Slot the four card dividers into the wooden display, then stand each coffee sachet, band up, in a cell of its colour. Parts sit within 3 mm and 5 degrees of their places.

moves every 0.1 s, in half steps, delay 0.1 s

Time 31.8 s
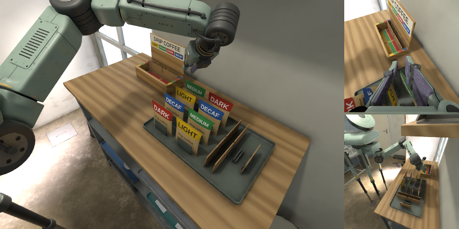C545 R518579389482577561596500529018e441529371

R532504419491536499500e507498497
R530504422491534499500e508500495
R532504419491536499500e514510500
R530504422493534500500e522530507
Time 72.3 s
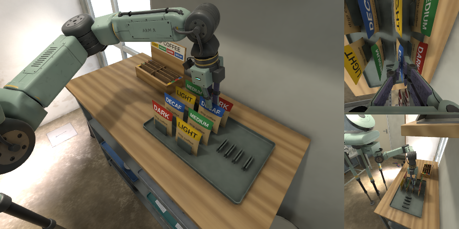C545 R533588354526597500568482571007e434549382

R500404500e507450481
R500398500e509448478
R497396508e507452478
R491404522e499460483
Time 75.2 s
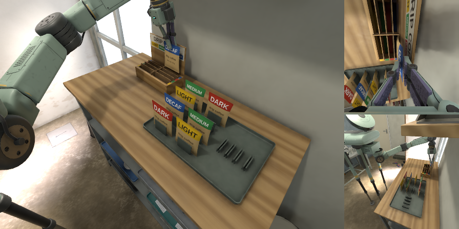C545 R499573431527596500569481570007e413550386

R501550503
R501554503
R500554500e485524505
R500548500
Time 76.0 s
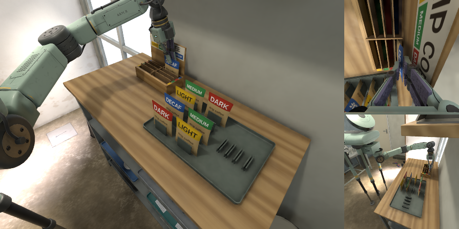C545 R499591431527596500569481570007e409559388

hold
R500498500
R498484499
R496462495
R493434489
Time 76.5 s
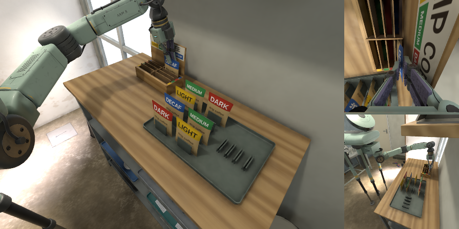C545 R499591431527596500569481570007e409559388

R492422479500500500510e498456492
R495442447e483466494
R498472413e469484497
R501498397499500502500e463504498
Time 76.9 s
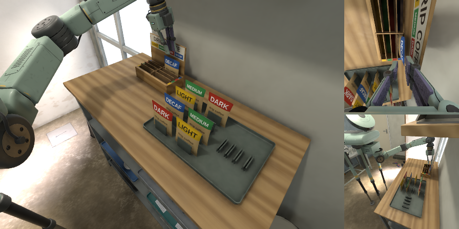C545 R498576425527596500569480570021e407552386

R504508393e468506499
R504512393497498501500e477506499
R503514391e479504499
R502514392e487500499
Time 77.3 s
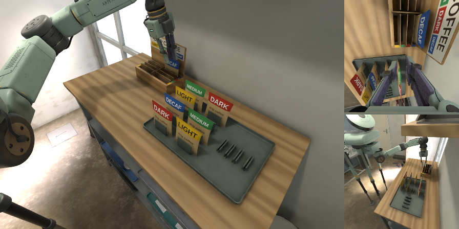C545 R498577403526596501569481570021e400552386

R502512392497500501500e496500500
R502512392e500498500
R502512400497500501500e507496500
R502510414497500501500e510494499
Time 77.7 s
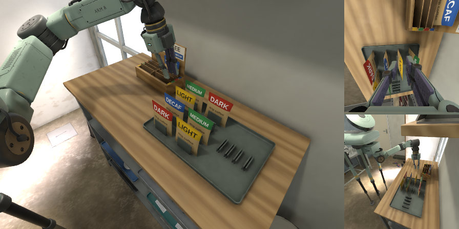C545 R499579380526597501568481571021e398552386

R503508428e512496500
R502506452497500501500e510494499
R501504468
hold
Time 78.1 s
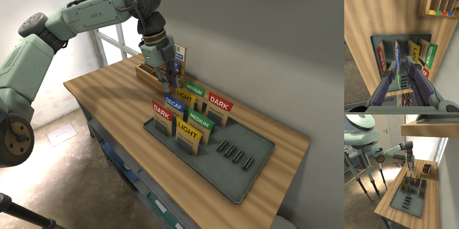C545 R499581364526597500568482571021e400550386

R500500496
hold
hold
hold
R506516499
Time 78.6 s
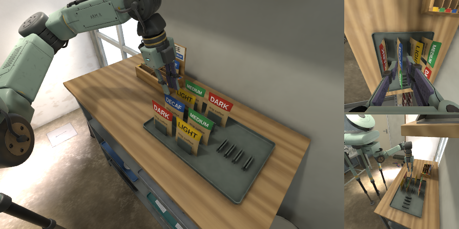C545 R499581363526597499568483571021e401550386

R510534499
R513546499
R513548499
R510538499
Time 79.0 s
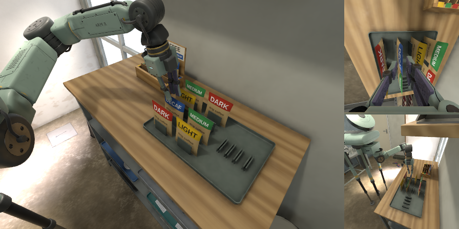C545 R501589363525597499568483571021e402553386

R506526499
R503512499e500500500
hold
hold
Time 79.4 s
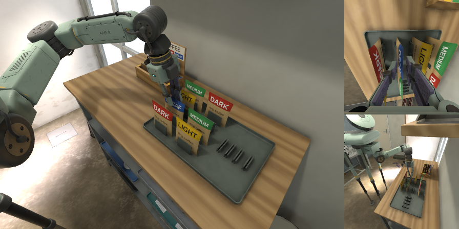C545 R502593362525597499568483571021e403556387

R500500500500500500487
hold
hold
hold
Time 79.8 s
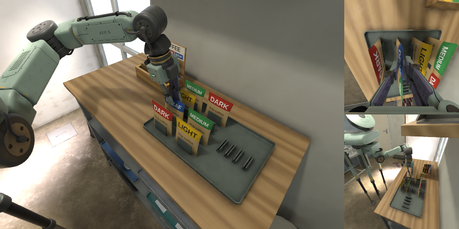C545 R502593362525597499568483571011e402556387

hold
hold
R500482500
R500460500500500500497
R500434500
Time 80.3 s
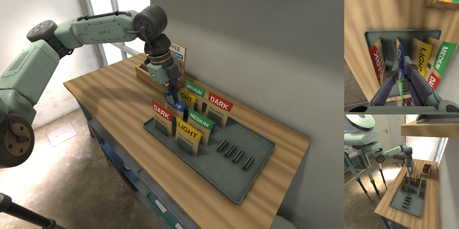C545 R503592362526597499568483571008e403555387

R499414502e509452489
R499402502e511444486
R498400506e511450486
R492418535e502468489
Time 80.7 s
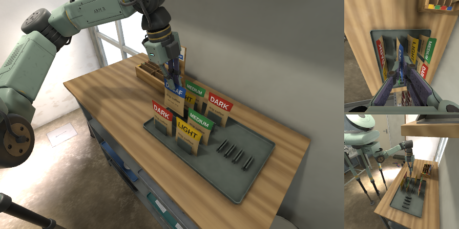C545 R502575363526597499568483571006e404546385

R482440566e487486494
R474464593e477502499
R472478601e476508501
R472488601e480510502
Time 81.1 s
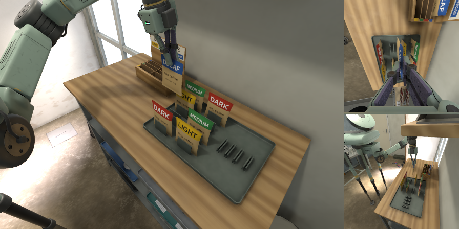C545 R499561375526597499568483571005e403542383

R471490602e483508501
R472490601503502499500e490504501
R472488601e496500500
R472486603e501498498
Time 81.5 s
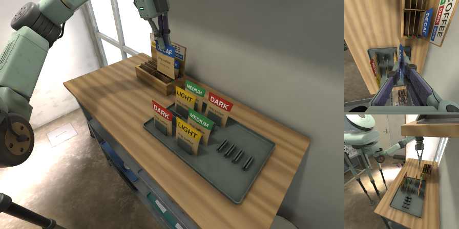C545 R493558396526597499569483571005e400544384

R472486603e510494499
R474488602e515492498
R473488599e524488496
R472486603503500499500e534484495
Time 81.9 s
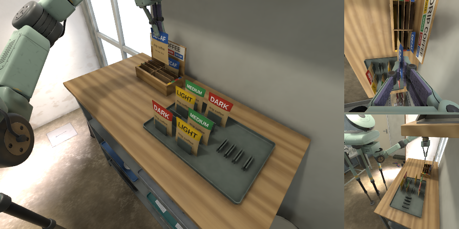C545 R487555418526597499569482570005e402543384

R474490602e544482495
R476502598
R480522587
R490550565
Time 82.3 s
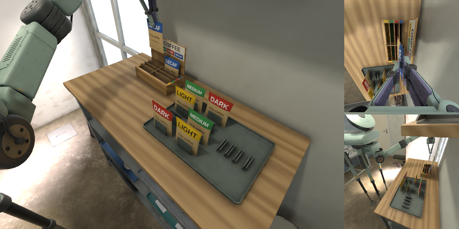C545 R481553439527596499569482570005e411539383

R499570539
R506576520
R506566509e475536513
R505546503e481524507
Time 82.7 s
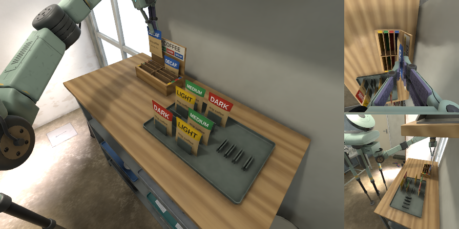C545 R480566449526596499569482570005e414546385

R503528502500502500500e491516504
R502514501e496508502
hold
hold
